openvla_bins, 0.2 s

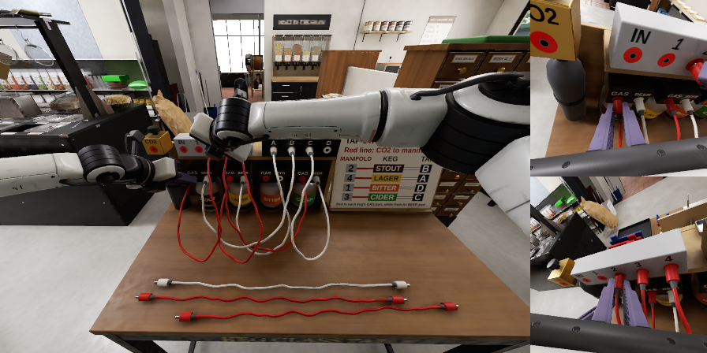R -156 -72 526, -42 7 91, 82 46 34, 16. L -252 16 591, 25 15 96, 94 -27 -20, 16. Base. Head 0 35. Camera 533, 0 -82 -57

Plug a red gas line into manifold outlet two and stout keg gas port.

128 127 129 128 128 128 0 128 127 129 128 128 128 0 128 128 128 128 128
